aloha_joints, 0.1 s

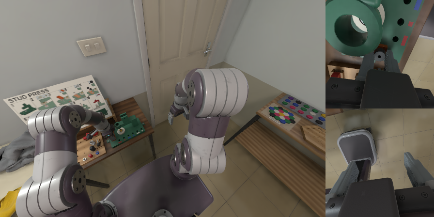R joints 29 -12 24 124 0 43 -29, 276 -309 195, 0 0 -100, 0 -100 0, 94. L joints -14 36 22 91 1 31 -77, 465 90 33, 0 -1 -100, -100 0 0, 24. Torso joints 646. Base. Camera 7 -41 737, 54 -33 -77, -52 -86 0
[-0.236, 0.634, 0.377, 1.593, 0.012, 0.534, -1.344, 0.25, 0.508, -0.206, 0.421, 2.170, 0.000, 0.758, -0.508, 1.00, 0.646, 0.000, 0.000, 0.000]

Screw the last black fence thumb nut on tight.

[-0.240, 0.635, 0.377, 1.592, 0.001, 0.535, -1.366, 0.10, 0.508, -0.207, 0.421, 2.171, 0.000, 0.757, -0.508, 1.00, 0.646, 0.000, 0.000, 0.000]
